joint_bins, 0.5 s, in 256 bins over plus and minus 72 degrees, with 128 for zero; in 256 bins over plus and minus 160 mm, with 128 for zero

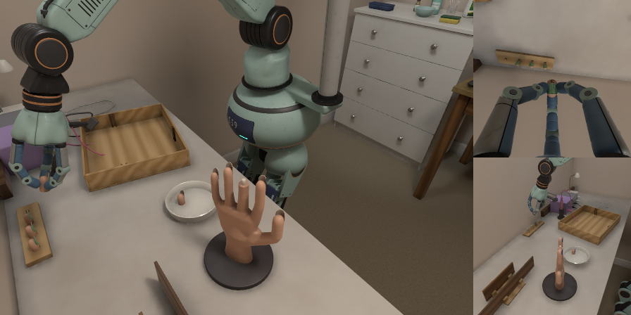R joints -11 40 81 -2 34 -57, 655 127 188, 34 6 -94, 32 93 18, 11, tips 0 -15 145, 12 8 146, -9 6 145. Torso joints 308. Base. Camera 610 724 579, -47 -66 -59, -81 58 -1

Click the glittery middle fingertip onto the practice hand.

111 112 144 124 128 139 39 128 128 128 128 128 128 128 128 128 128 128 128 128
